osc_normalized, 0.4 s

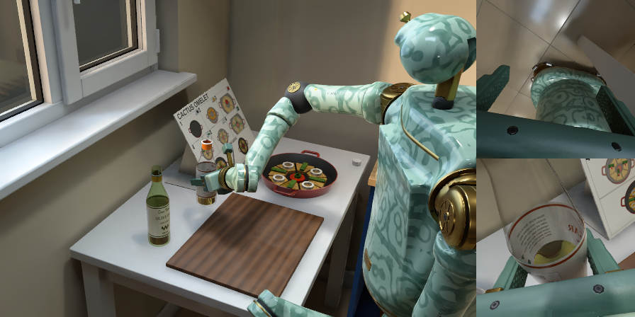R 564 -400 897, 61 -67 -42, -74 -67 -1, 61. L 377 165 709, 0 0 -100, 0 -100 0, 110. Base. Camera 442 931 1662, 1 -89 -46, -100 -4 4

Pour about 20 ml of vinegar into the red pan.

[-0.576, -0.144, 0.139, 0.004, 0.082, -0.388, 0.08, 0.000, 0.000, 0.000, 0.000, 0.000, 0.000, -1.00, 0.000, 0.000, 0.000]
